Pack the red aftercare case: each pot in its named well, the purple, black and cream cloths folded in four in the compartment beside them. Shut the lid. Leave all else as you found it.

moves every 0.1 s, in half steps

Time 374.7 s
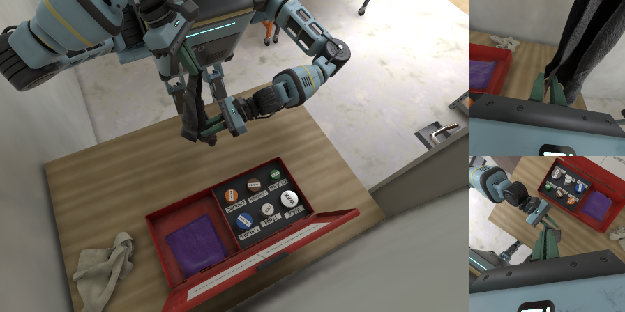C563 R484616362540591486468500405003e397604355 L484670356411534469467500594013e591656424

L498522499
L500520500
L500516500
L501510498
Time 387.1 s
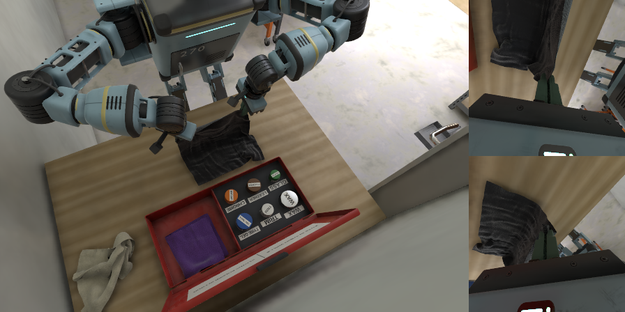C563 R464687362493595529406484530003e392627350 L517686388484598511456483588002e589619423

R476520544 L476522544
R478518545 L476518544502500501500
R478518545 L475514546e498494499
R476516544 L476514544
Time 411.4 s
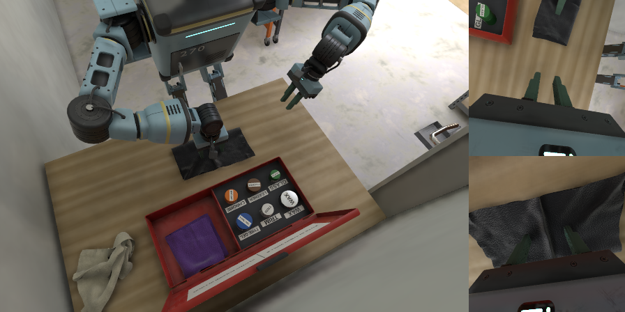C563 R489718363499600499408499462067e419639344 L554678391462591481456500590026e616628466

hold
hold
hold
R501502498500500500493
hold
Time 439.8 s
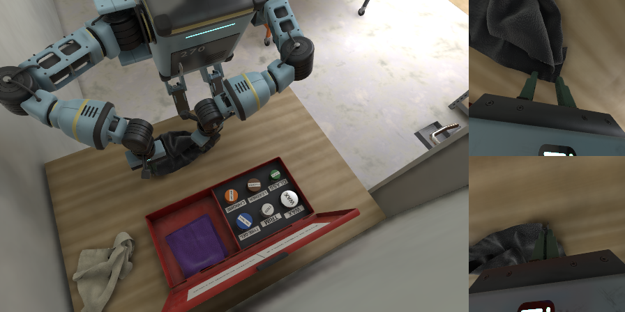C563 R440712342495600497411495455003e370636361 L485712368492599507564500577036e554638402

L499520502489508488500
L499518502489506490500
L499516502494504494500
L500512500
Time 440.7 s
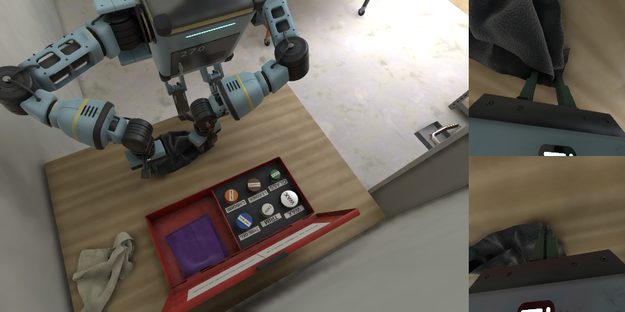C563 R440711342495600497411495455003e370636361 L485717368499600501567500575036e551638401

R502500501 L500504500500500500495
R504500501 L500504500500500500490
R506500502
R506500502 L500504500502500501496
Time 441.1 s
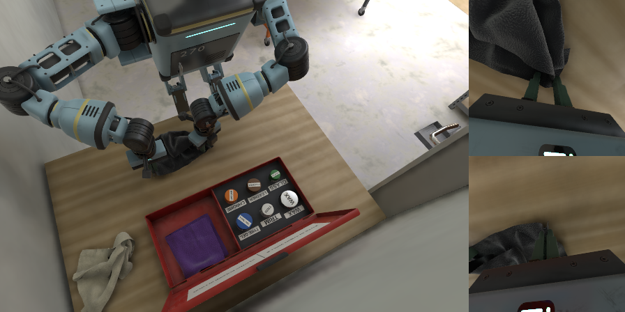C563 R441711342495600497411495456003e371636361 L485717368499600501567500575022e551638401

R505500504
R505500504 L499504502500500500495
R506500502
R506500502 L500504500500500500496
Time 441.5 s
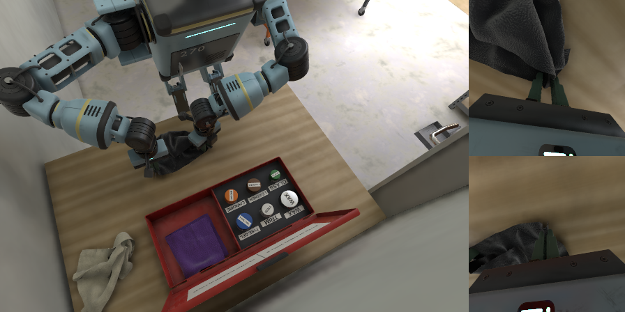C563 R442711343495600497411495455003e372636360 L485717368498600501567500575014e551638401

R506500502
R506500502 L502504501500500500496
R506502502
R505502504 L500504500502500501497
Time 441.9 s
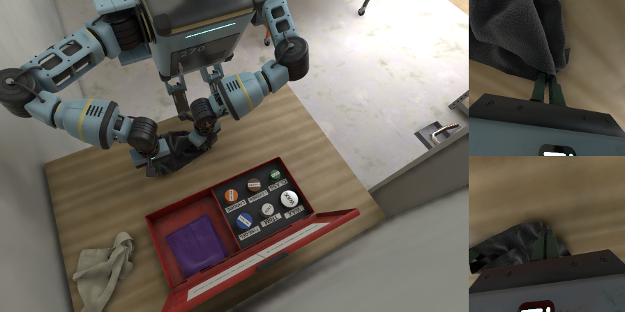C563 R443711343495600497411495455003e373636359 L485717368498600501567501575005e551638401

R505500504
R506500502 L500504500500500500495
R506500502
R504500501
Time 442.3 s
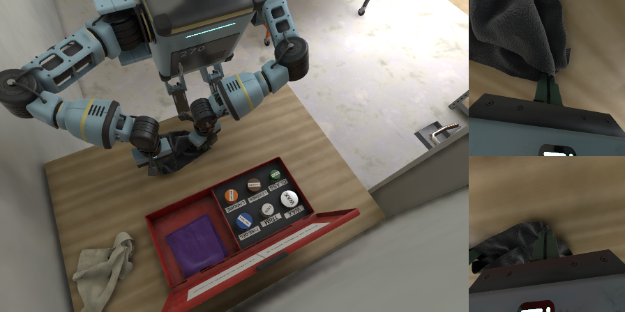C563 R444711344495600497411495455003e374636359 L485717368498600501567500575002e551638401

R502500501
hold
hold
R502490501503500497500 L504490501499502502500
R505480504505500493500 L506476502496504505500
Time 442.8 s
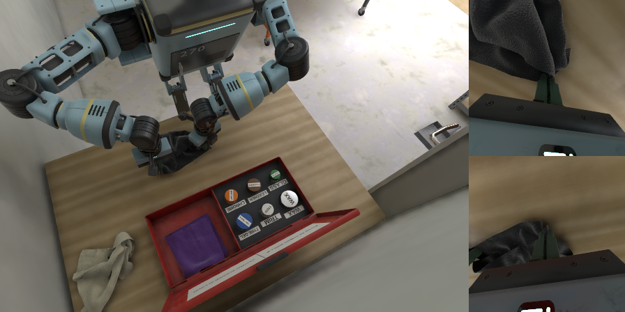C563 R445711344496600498411496455003e374635359 L485716368498600501567501574002e552638401

R506468506506502489500 L510460501495504509500
R509460510507502486500 L512450502494506511500
R509458510508502484500 L512444502492508510500e538468513
R510458508509502486500e482488515 L512444502492508510500e537468515
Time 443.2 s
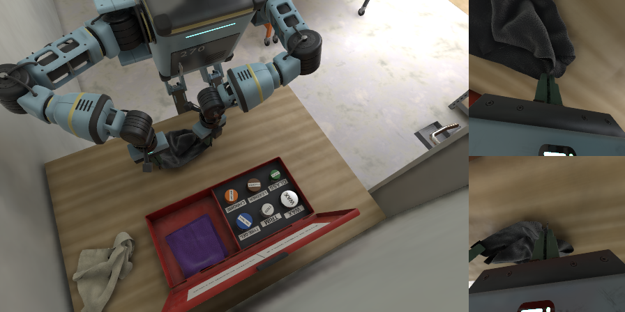C563 R447703346506600503410507457003e369635362 L488706368491599496570509571002e560632404

R512456508509502486500e485486512 L514446503492508510500e540472519
R514454507507502486500e487490512 L516444502493508513500e543472522
R516454508507502487500 L518446504495506509500e536478519
R518450509505502491500 L520442503496504505500e533474520
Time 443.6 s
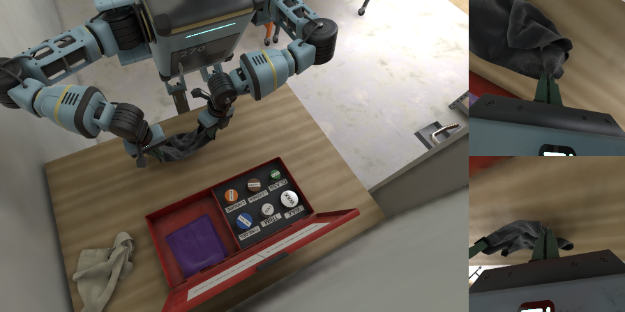C563 R450693347517598508411519459003e367632365 L491693369483598491573519566002e568626408

R521446507 L524440504499502504500
R525442507 L528436504
R529440508 L530436504
R529438508 L532438505
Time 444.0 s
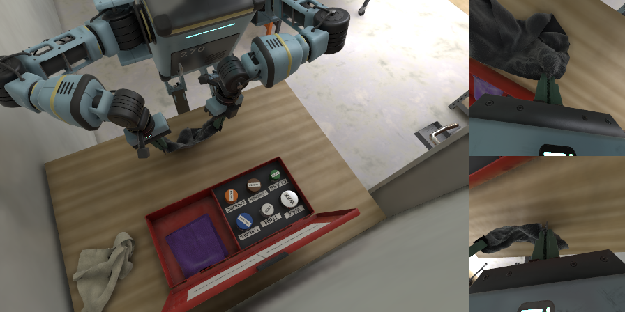C563 R455680349518598509411520460003e370628362 L497679370481598491573520565002e575620412

R529440508e526466488 L530438504e520468522
R530440506 L530438504e519466524
R530440506 L532438505e521472524
R531438507 L533438503e519474524
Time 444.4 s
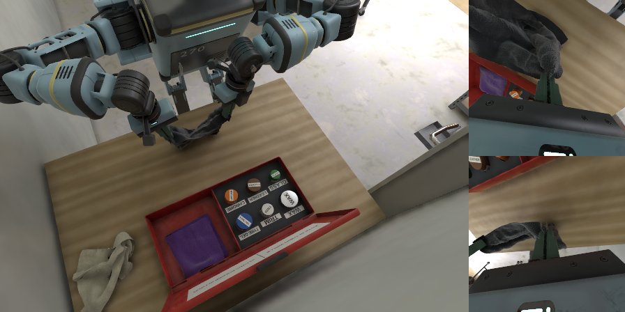C563 R461666350518598509411520460003e376621360 L504666371481598491573520565002e579614417

R533440503 L534438499
R532442499 L535440498
R532446494 L534444493
R532448492501500498500 L535448491
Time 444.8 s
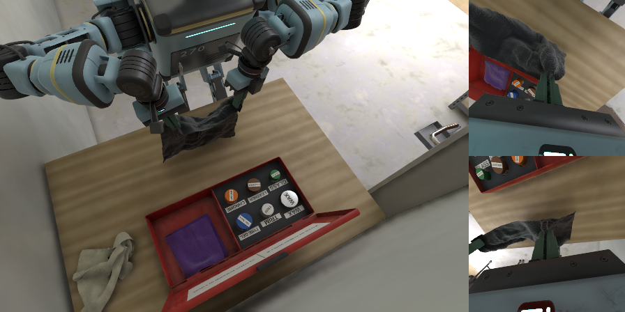C563 R469654350518598509411520460003e384614357 L512652370481598491573520565002e583609422

R534450489 L534452487
R535452485 L535454485e502478513
R536454483 L536454483
R535456485 L536456483
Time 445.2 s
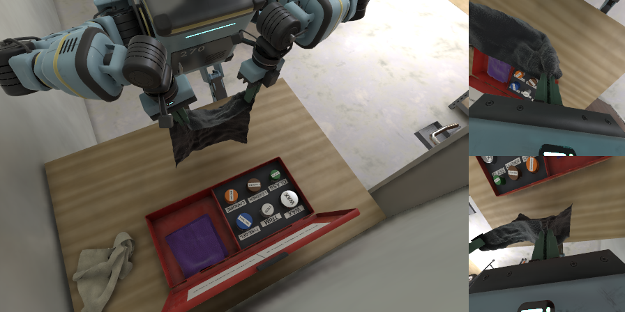C563 R476643346519598509411521460003e393608355 L519642367481598491573520565002e583605424

R528466487 L529464485
R519476490500500500500 L520476490
R510486495 L510488495
hold
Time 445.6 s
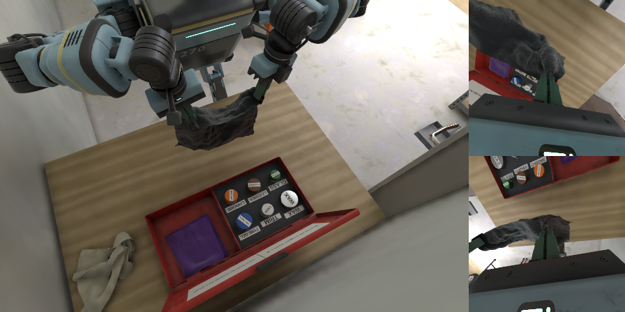C563 R481637344519598509411521460003e398605354 L524636365481598491573520565002e583604425

R500500500
hold
hold
hold
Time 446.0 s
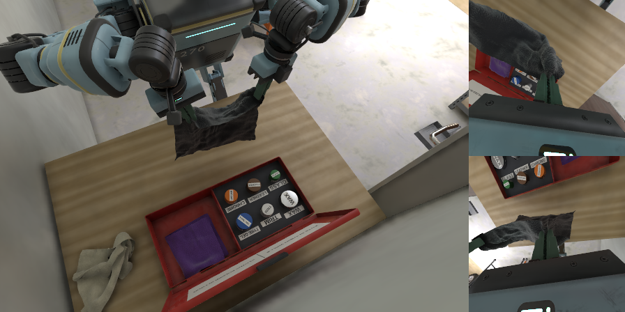C563 R481637344519598509411521460003e398605354 L524636365481598491573520565002e583604425

hold
hold
hold
hold
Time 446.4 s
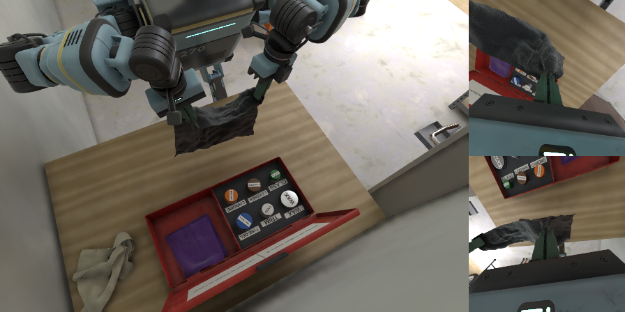C563 R481637344519598509411521460003e398605354 L524636365481598491573520565002e583604425

hold
hold
hold
hold
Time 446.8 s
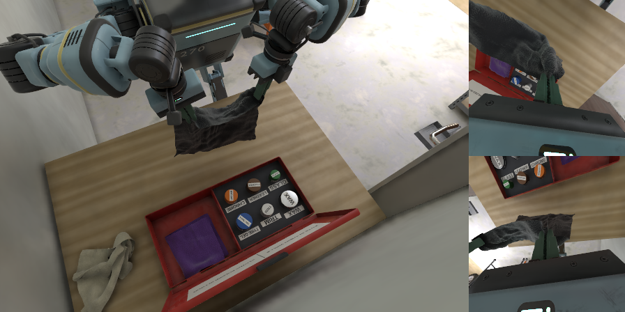C563 R481637344519598509411521460003e398605354 L524636365481598491573520565002e583604425

hold
hold
hold
hold
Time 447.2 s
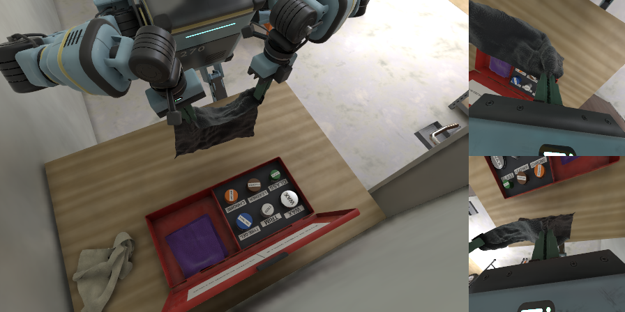C563 R481637344519598509411521460003e398605354 L524636365481598491573520565002e583604425

hold
hold
hold
hold
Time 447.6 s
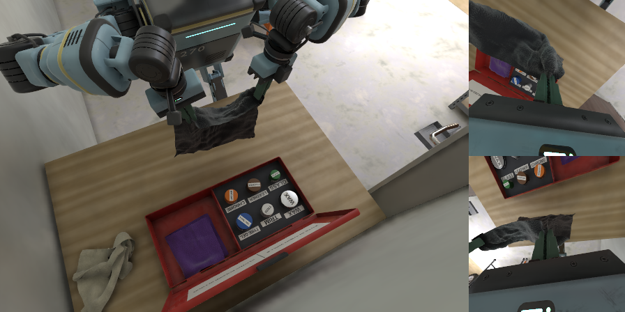C563 R481637344519598509411521460003e398605354 L524636365481598491573520565002e583604425

hold
hold
R506508489 L505506491
R512514479 L512514479
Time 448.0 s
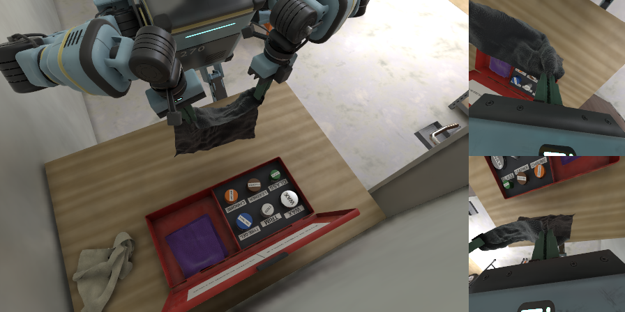C563 R481638343519598509411521460003e399606354 L524636364481598491573520565002e583605425

R518522468e517504493 L516522467
R520526462e520506492 L520526462
R520528461e522508491 L520528461
R520528461 L520530461
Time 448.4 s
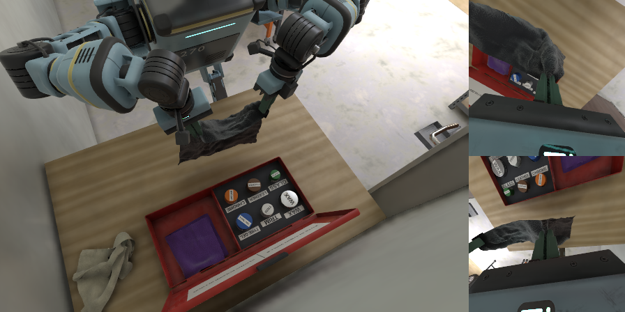C563 R485643335519598509411521460003e403607352 L528642356481598491573520565002e582608422

R519532464 L518534466
R514540473 L514540473
R505548491 L505546491e506518496
R495552509 L494552511e514516503
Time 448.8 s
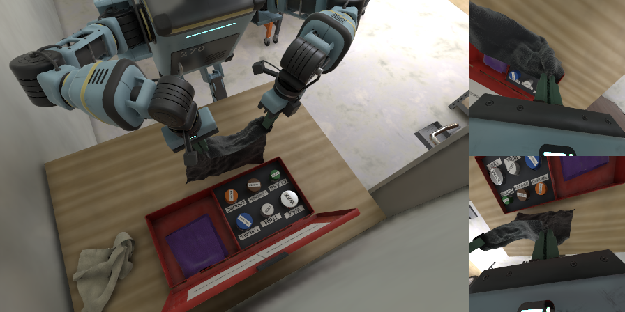C563 R488652330518598509411521460003e406611350 L531650351481598491573520565002e582613419

R488552523 L487552525
R483550530 L485552531
R482550534502500501500 L482550534
R482548534504500501500 L481548536502500501500
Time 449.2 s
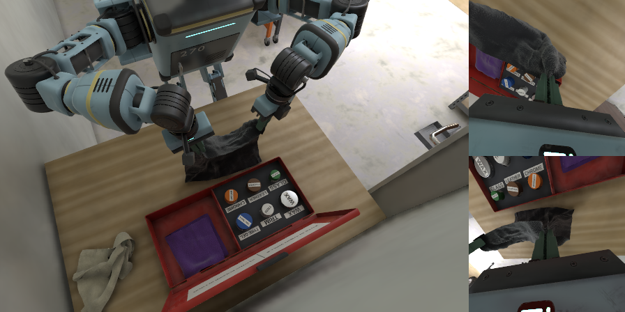C563 R485663336518598509411521460003e400616350 L528662357481598490573520565002e586618421

R480546538507500505500 L480544538506500500500
R477544541507500509500 L479542541510500501500e506510502
R479542541509498510500 L478540543510500501500
R478540543509498510500 L478538543510502501500
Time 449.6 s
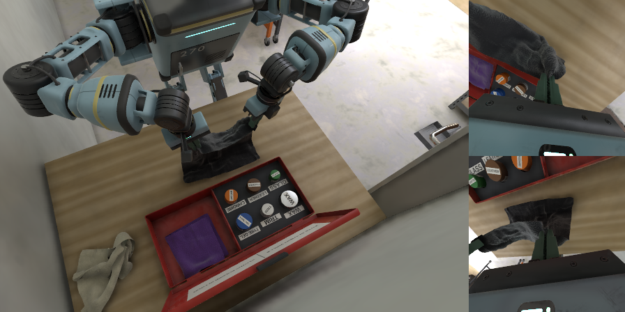C563 R480673345513598515410518460003e397619350 L523671366481598496573517566002e589621422

R476540543509500510500e491506501 L476540543510502501500
R476538543509500510500 L476538544510500501500
R478538545512500508500 L475538546510500501500
R475538546512500508500 L477538547510500501500
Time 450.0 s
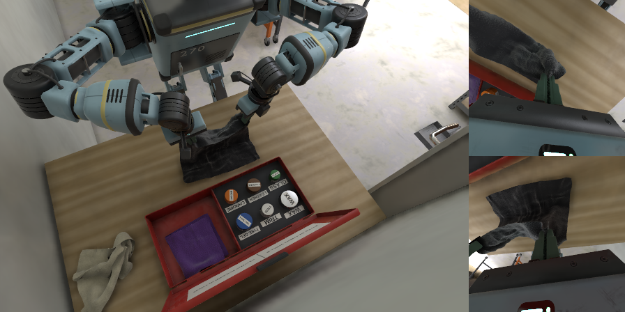C563 R475681355507597522409515461003e395622350 L518680376480598504573512567002e589625422

R476534544510500508500 L476532544508500501500e501510498
R476528544506500506500 L475528546508500501500e499506497
R475524546504500506500 L475522546e502502501
R476520544 L478520545
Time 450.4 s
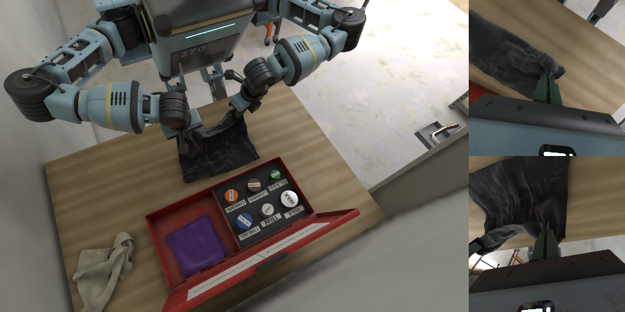C563 R470688365502596527408513462003e393625350 L513687386480598509573509568002e590627421

R478516545500500500500 L478514545
R476514544 L476514544
R476512544e485502507 L476512544
R476512544e485498507 L475512546
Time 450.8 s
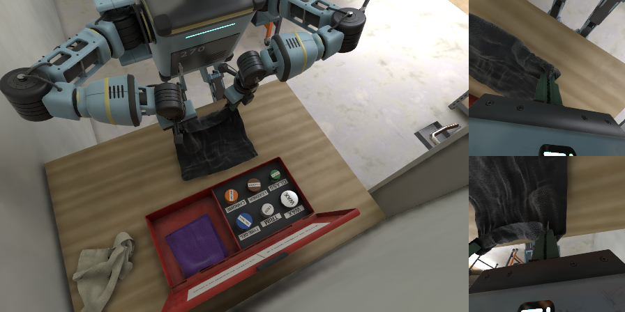C563 R465691375502596527408512462003e389626352 L508690396480598509573509568002e590628421

R476512544 L475510546502502501500
R476512544 L478510545
R480510538 L480510538
R486508527 L486508527
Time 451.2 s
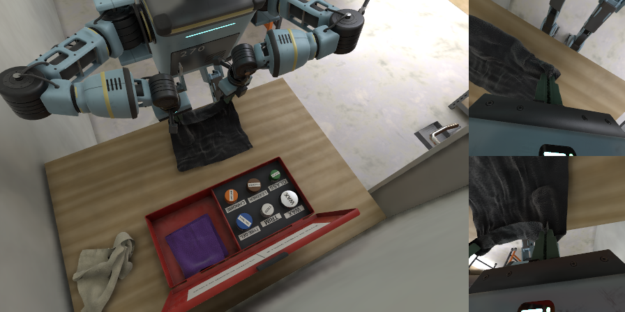C563 R460693385502596527408513462003e385627353 L504692405480597509573509567002e588628420

R493504514 L493504514
hold
hold
hold
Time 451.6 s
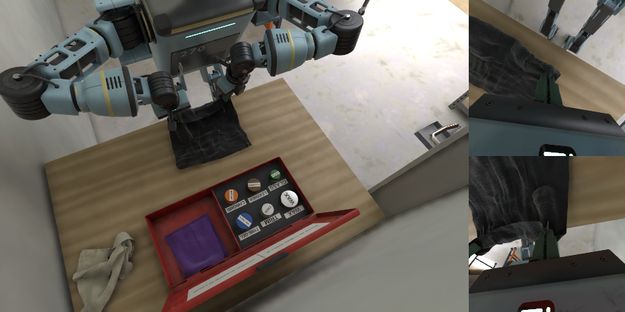C563 R460694386502596527408513462003e385627353 L503693407480597510573509567002e588628420

R501496492 L504496489e501488503
R502494482 L508494477e501488503
R506492472 L511492464e500500500
R508492467 L514494454e499506497
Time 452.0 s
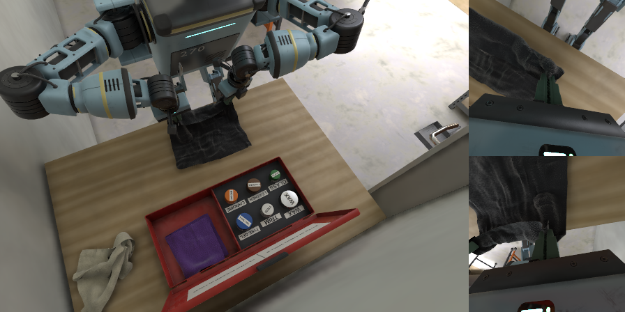C563 R460693382502596527408513462003e384627353 L504691401479597510573509567002e588628420

R510496461498500499500e500496500 L516498450498500499500e495504496
R510506461496500499500e504496499 L517506451495502496500e497502497
R512514460489500496500 L517512453491506495500
R512522462484502497500 L518522455490508492500
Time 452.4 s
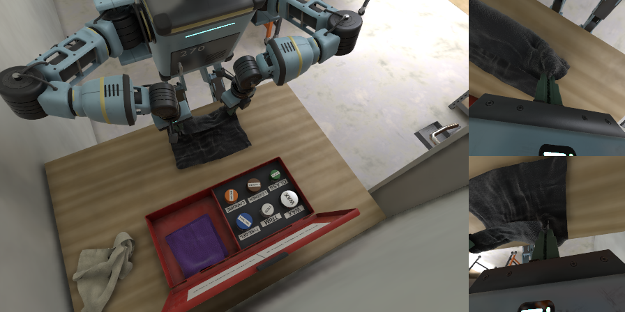C563 R462695373503597522408512461003e385627353 L508693391482598506576509565002e587628419

R513524462484504497500 L517526457490508492500
R513526464485502495500 L517528459490508492500
R515528465485502495500 L517530459489508494500
R513528464485502495500 L515528459489508494500
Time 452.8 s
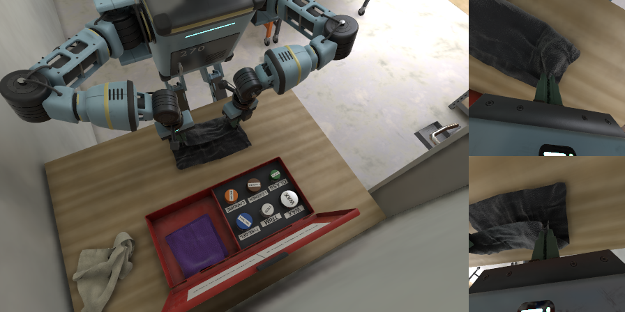C563 R465700365507599511408510462003e386629352 L511699381488599500580510559002e585631417

R512528466486502497500 L513528464490506492500e487504489
R512528472488502498500e513504494 L511528468492506493500e487504489
R510526478491500501500 L511526474498504495500e487510489
R507524479494500504500 L509526480502500494500e485510488
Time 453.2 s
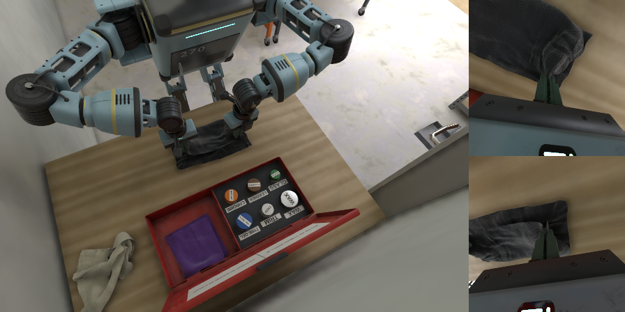C563 R467707359506600503408507462003e389630351 L514705375492600497582508556002e583633415

R506526483496500505500 L509526482503500492500
R506526483496500505500 L509526482503500492500
R507528486498500506500 L506526483502500494500
R508526484498502506500 L506526483502500494500
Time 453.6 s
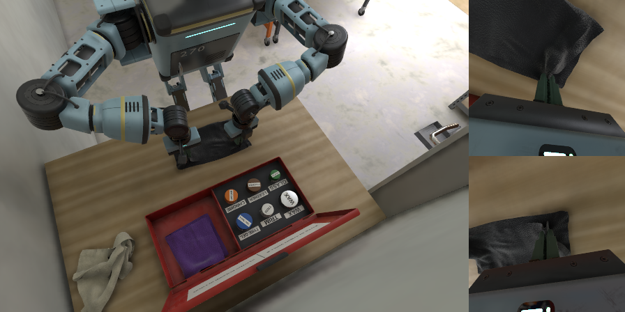C563 R468712356502600501408503462003e394632349 L515711371497600499582503556002e579635413

R507524486496500505500 L507526486502500494500
R504520489496500505500 L507520487502500494500
R503512492 L503510492
R501504498
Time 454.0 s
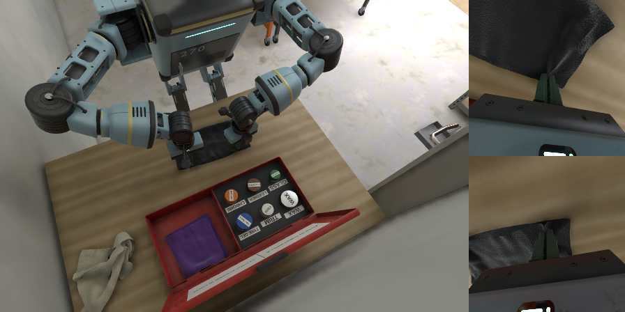C563 R469716353499600499408499462003e398634347 L516714369500600500582500557002e576638411

hold
hold
R500504500 L501504498
R501510498 L501508496
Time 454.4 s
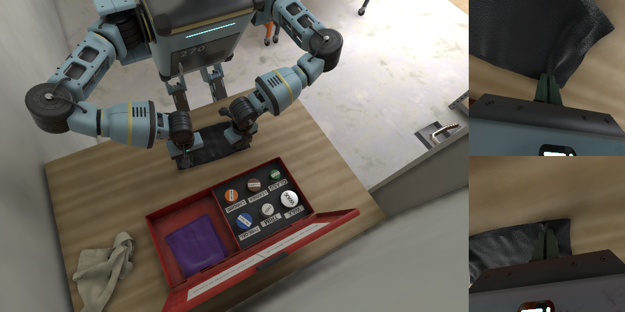C563 R469717354500600499408499462003e398634347 L516715368500600500582500557002e576638411

R499512497 L503510499
R499510497500500500510 L503508499500500500510
R495506496500500500509 L506506502500500500508
R491502495500500500514 L509504503500500500516
